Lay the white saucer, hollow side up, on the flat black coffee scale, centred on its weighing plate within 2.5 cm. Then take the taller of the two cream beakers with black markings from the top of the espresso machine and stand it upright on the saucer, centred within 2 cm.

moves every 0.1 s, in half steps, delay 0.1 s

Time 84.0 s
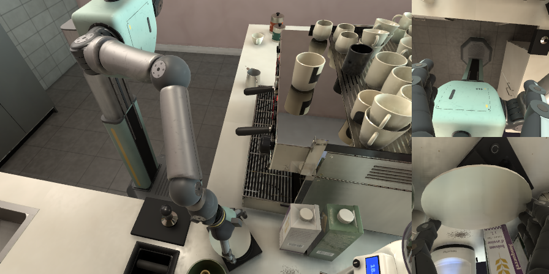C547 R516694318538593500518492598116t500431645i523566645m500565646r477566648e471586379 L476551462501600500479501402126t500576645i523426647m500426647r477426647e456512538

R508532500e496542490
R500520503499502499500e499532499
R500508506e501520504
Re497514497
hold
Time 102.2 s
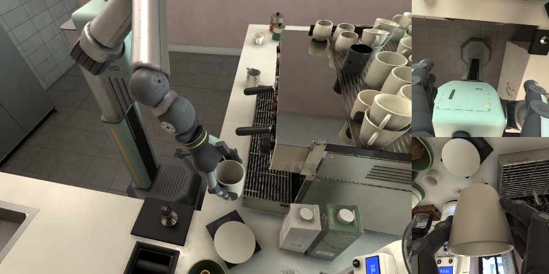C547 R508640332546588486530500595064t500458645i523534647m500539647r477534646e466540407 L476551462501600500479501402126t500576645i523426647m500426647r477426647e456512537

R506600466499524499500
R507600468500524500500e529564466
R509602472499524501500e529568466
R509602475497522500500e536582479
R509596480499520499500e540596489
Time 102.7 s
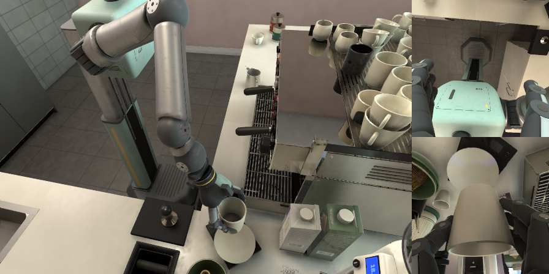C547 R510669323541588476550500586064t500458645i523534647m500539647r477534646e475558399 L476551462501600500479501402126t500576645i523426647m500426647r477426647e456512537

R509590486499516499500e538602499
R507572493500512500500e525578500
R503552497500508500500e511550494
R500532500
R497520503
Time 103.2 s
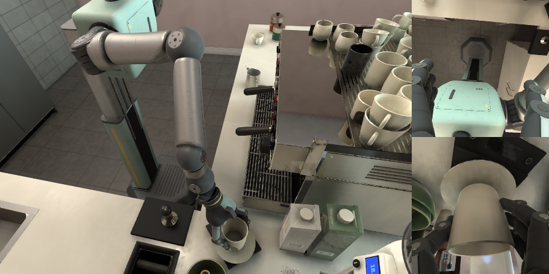C547 R512688320539588472559500581064t500458645i523534647m500539647r477534646e480576398 L476551462501600500479501402126t500576645i523426647m500426647r477426647e456512538

R497506503
hold
hold
hold
Rt500517498i500491498m500487498r500492499
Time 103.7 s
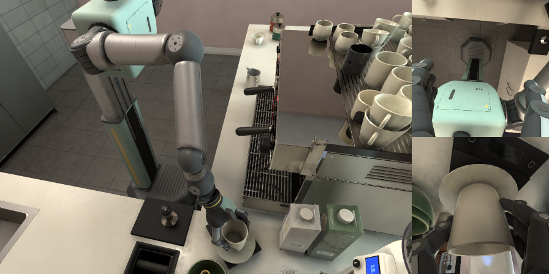C547 R512689320539587472559500581064t500458645i523534647m500539647r477534646e480577398 L476551462501600500479501402126t500576645i523426647m500426647r477426647e456512537

R497496503t500506500i500497500m500495500r500497500
Rt500499500i500501500m500501500r500501500
hold
Ri500501500m500501500r500501500
Rt500499500i500501500m500501500r500501500
Rt500498500i500503500m500503500r500503500
Rt500494500i500509500m500506500r500509500
Rt500491500i500513500m500509500r500513500
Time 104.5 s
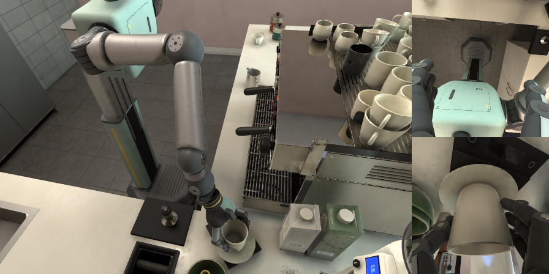C547 R512689320539588472559500581071t500454645i523537647m500542647r477537647e480576398 L476551462501600500479501402126t500576645i523426647m500426647r477426647e456512537

R497494503t500489500i500514500m500511500r500514500
R494480506t500489500i500513500m500511500r500513500
R491460508t500488500i500512500m500511500r500512500
R487440513t500491500i500509500m500508500r500509500
R480424517t500495500
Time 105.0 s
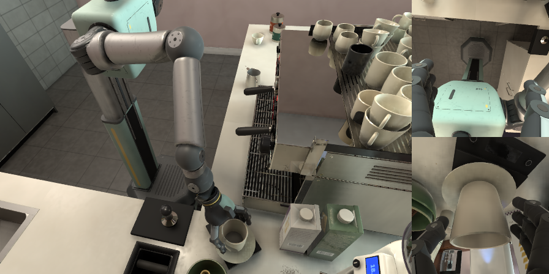C547 R511683320539588472559500581101t500439645i523557647m500558647r477557647e480571400 L476551462501600501479501402126t500576645i523426647m500426647r477426647e456512537

R470414524t500499500
R460410531
R456414535
R457424534
R467444527500502500500
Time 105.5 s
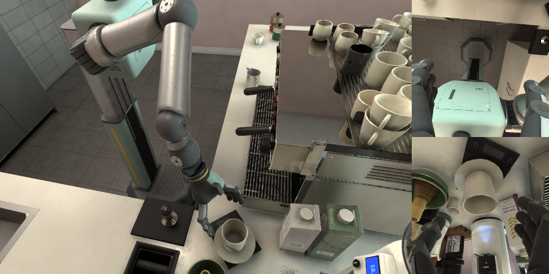C547 R501661327539587471559500581106t500437645i523561647m500561647r477560647e476554410 L476551462501600500479501402126t500576645i523426647m500426647r477426647e456512537

R479462515
R489482508
hold
hold
hold
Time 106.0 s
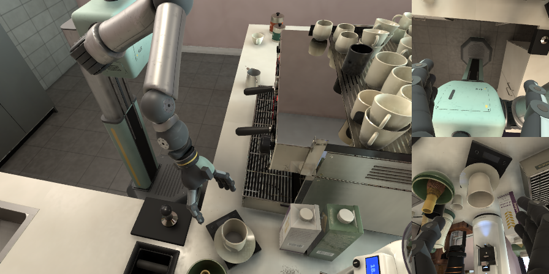C547 R498654330539588471559500581106t500437645i523561647m500561647r477560647e475550413 L476551462501600500479501402126t500576645i523426647m500426647r477426647e456512537

hold
hold
R499496504
R500496503
R500496503
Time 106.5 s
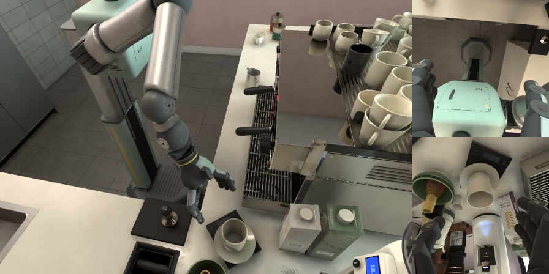C547 R498654330539588471559500581106t500437645i523561647m500561647r477560647e475550413 L476551462501600500479501402126t500576645i523426647m500426647r477426647e456512537

hold
hold
hold
hold
hold
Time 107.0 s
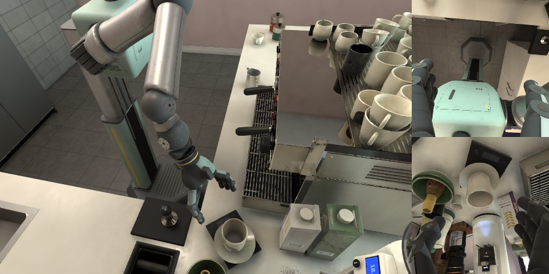C547 R498654330539588471559500581106t500437645i523561647m500561647r477560647e475550413 L476551462501600500479501402126t500576645i523426647m500426647r477426647e456512537

hold
hold
hold
hold
hold
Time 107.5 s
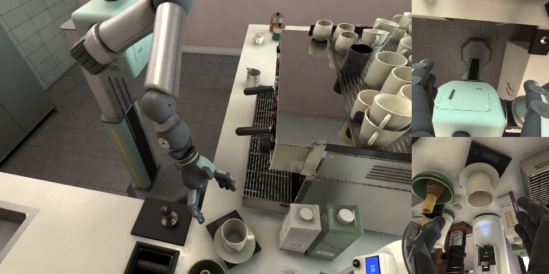C547 R498654330539588471559500581106t500437645i523561647m500561647r477560647e475550413 L476551462501600500479501402126t500576645i523426647m500426647r477426647e456512537

done
